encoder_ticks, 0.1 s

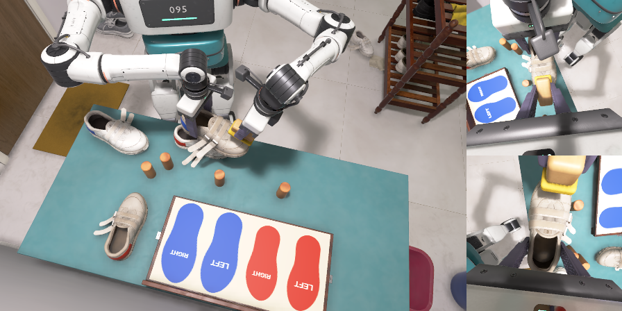R joints 100 8 -88 92 -80 93 -151, 403 32 161, 0 0 -100, 82 -57 0, 76. L joints 100 34 -79 78 112 -104 -74, 486 147 244, -16 -24 -96, -82 57 0, 33. Torso joints 302. Base. Camera 877 49 961, -40 8 -91, 12 99 3
3182,2137,1050,3092,1137,3111,329,76,3186,2435,1151,2933,3322,863,1201,33,302,0,0,2048

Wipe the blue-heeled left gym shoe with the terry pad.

3183,2137,1051,3096,1136,3110,332,66,3187,2437,1152,2936,3323,863,1203,0,302,-6,0,2079
